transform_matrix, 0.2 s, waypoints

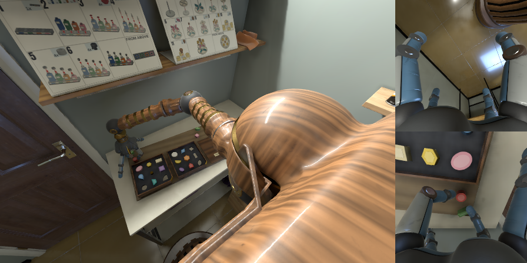R 747 -146 58, 0 0 -100, 84 54 0, 44, tips 0 -32 179, 146 0 158, 0 32 179, -140 0 163. L 89 614 264, 0 0 -100, 0 -100 0, 195, tips 0 110 179, 110 0 179, 0 -110 179, -110 0 179. Base. Head -47 47. Camera 92 -56 854, 46 -50 -73, -73 -68 0
right matrix: -0.541 0.841 0.000 0.747 0.841 0.541 -0.003 -0.146 -0.002 -0.001 -1.000 0.058; gripper: 0.044; thumb: 0.000 -0.032 0.179; index: 0.146 0.000 0.158; middle: 0.000 0.032 0.179; ring: -0.140 0.000 0.163
left matrix: 1.000 0.000 -0.002 0.089 0.000 -1.000 -0.002 0.614 -0.002 0.002 -1.000 0.264; gripper: 0.195; thumb: 0.000 0.110 0.179; index: 0.110 0.000 0.179; middle: 0.000 -0.110 0.179; ring: -0.110 0.000 0.179
base: 0.000 0.000 0.000
head: -0.819 0.821

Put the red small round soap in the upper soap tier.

right matrix: -0.541 0.841 0.000 0.746 0.841 0.541 -0.003 -0.145 -0.002 -0.002 -1.000 0.041; gripper: 0.036; thumb: 0.000 -0.027 0.179; index: 0.146 0.000 0.157; middle: 0.000 0.029 0.178; ring: -0.146 0.000 0.157
left matrix: 1.000 0.000 -0.003 0.089 0.000 -1.000 -0.001 0.614 -0.003 0.001 -1.000 0.264
head: -0.818 0.821
